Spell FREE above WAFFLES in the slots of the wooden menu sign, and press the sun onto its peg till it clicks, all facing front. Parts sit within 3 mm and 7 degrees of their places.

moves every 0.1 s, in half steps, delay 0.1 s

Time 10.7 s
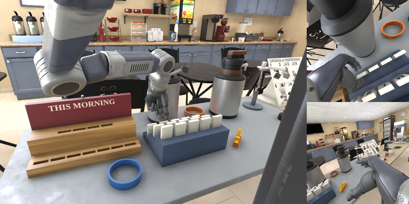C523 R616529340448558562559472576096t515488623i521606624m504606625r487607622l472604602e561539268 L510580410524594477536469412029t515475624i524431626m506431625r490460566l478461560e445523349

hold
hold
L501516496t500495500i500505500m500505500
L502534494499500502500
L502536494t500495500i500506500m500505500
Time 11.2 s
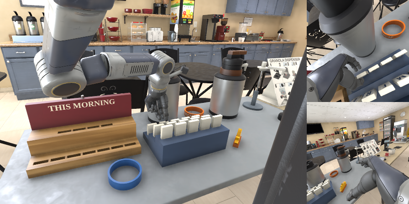C523 R616529340448558562559472576096t515488623i521606624m504606625r487607622l472604602e561539268 L510583410524594477536469412025t515473624i524433626m506433625r490460566l478461560e445523349

L501528496500500500500t500496500i500506500m500505500
L499520497t500496500i500506500m500505500
L499512497t500496500i500506500m500505500
Lt500496500i500506500m500505500
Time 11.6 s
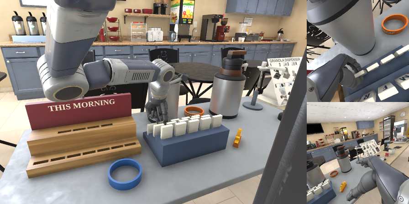C523 R616529340448558562559472576096t515488623i521606624m504606625r487607622l472604602e561539268 L511589409523594476536469412013t515468624i524440626m506439625r490460566l478461560e447525348

L501500498t499500500i500506500m500505500
Lt500497499i500502499m500501499
L501498498t500492497i499502498m500502498r500499498l501500498
L501488498t501486496i499503498m500502498r500500497l501500497
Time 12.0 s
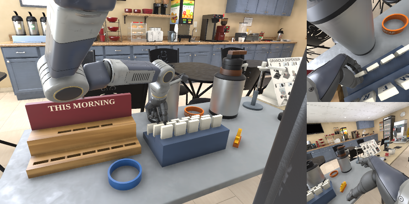C523 R616529340448558562559472576096t515488623i521606624m504606625r487607622l472604602e561539268 L511589409523594477536469412011t515469625i524444626m506442625r490460566l478461560e447525348

L501474498i499505498m500504498e493488508
L499452497500504500500i499506498m500505498r500500497l501500497e487482512
L499434497500510500500i499507498r500500497e482478513
L493416497501530498500l501500497e470468512
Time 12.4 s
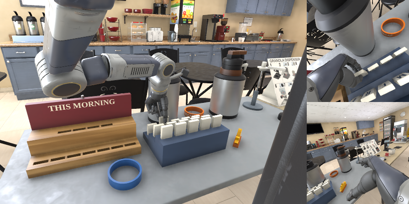C523 R616529340448558562559472576096t515488623i521606624m504606625r487607622l472604602e561539268 L511582409523594476534469411008t515465624i524442626m506441625r490460562l479461556e446523349

L485410494501550496500t501491497r500500497e456458509
L470424489501560496500e446458496
L453442482500562496500r500499497l500500498e441462480
L445460477500562496500e446468469
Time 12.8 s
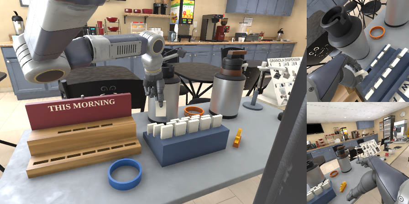C523 R616529340448558562559472576096t515488623i521606624m504606625r487607622l472604602e561539268 L506565407514594470498470405008t515465624i524443626m506441625r490460559l479461554e437515350

L443476476500562496500e451472466
L443486476500562496500r500499498l500499499
L444492479500562496500
L447496477499562497500
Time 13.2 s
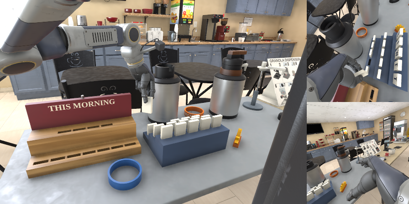C523 R616529340448558562559472576096t515488623i521606624m504606625r487607622l472604602e561539268 L492560402502594466455471416008t515465624i524443626m506441625r490459557l479460552e426509342

L447496476499562497500t502491497r499498499l500499499
L448496478499562497500
L448496478497564497500
L449498476497564497500e490478505
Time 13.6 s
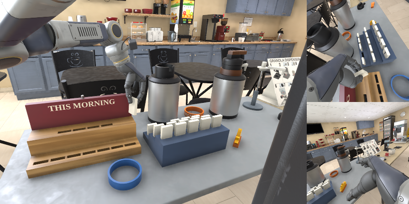C523 R616529340448558562559472576096t515488623i521606624m504606625r487607622l472604602e561539268 L480559398489594468421472446008t516465624i524443626m506441625r490457556l478459551e421506338

L451498477497562497500
L451496477496562499500
L449496476496562499500
L449496476496562499500
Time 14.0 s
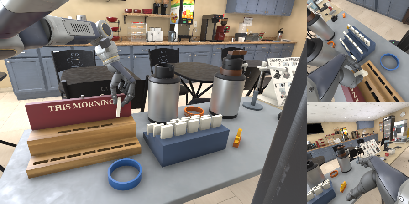C523 R616529340448558562559472576096t515488623i521606624m504606625r487607622l472604602e561539268 L468559393476594474404473489008t516465624i524443626m506442625r490457556l478459551e419502339

L447496476496562499500e493476508
L445496475498562499500e493474508
L444498474496562500500e492476503
L444498474496562500500e491478501
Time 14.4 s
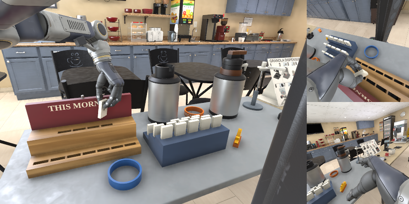C523 R616529340448558562559472576096t515488623i521606624m504606625r487607622l472604602e561538268 L456558389467593485410474534008t516465624i524443626m506442625r490457556l478459551e418498341

L440496473496562500500e487474495
L436496471497562501500
L432496470497560501500e480458486
L427502468497558503500e479452483
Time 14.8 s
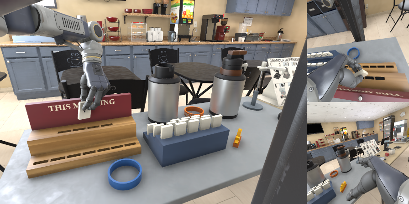C523 R616529340448558562559472576096t515488623i521606624m504606625r487607622l472604602e561539268 L442558383464593500436475572008t516465624i524443626m506442625r490457556l478459551e415492339

L423508471497556503500e481462478
L443518480497542501500e489482483
L467522492497526501500t502491498i498507497m499506497l500499500
L485516499499512502500
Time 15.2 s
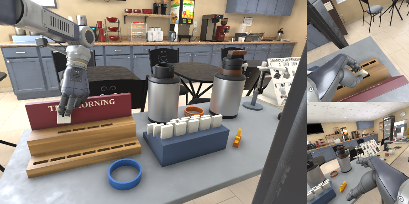C523 R616529340448558562559472576096t515488623i521606624m504606625r487607622l472604602e561539268 L428561379464593511466476591008t516465624i524443626m506442625r490457556l478459551e411484335

L498504499500504500500
hold
Lm500504498
hold
hold
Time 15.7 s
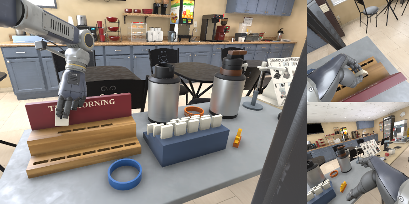C523 R616529340448558562559472576096t515488623i521606624m504606625r487607622l472604602e561538268 L426562379464593512469476592008t516466624i524443625m506443624r490457556l478458551e411485335

hold
L503498497
hold
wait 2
L503510499502502501500
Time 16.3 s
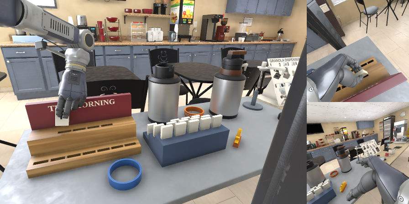C523 R616529340448558562559472576096t515488623i521606624m504606625r487607622l472604602e561538268 L427562379464593512469476592008t516466624i524443625m506443624r490457556l478458551e411485335

L503520499501504503500t500490497m500503499
L503522497501504503500
L503518499502504501500
L503514499502502501500
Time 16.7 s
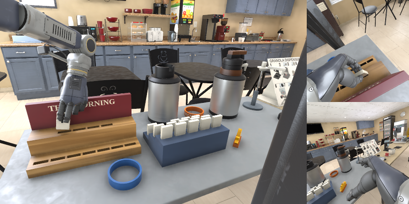C523 R616529340448558562559472576096t515488623i521606624m504606625r487607622l472604602e561538268 L427567379463592514472475593008t515466624i524443625m506442625r490457556l478458551e412487335

L501510496
L501506498
L503502499
L506502500
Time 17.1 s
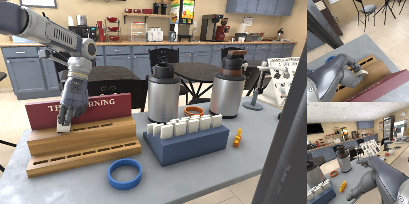C523 R616529340448558562559472576096t515488623i521606624m504606625r487607622l472604602e561538268 L427569379463592514472475593008t515466624i524443625m506442625r490457556l478458551e412488335

L506502500
L501502498502500494500
L498504495504500491500
L491506495506502485500
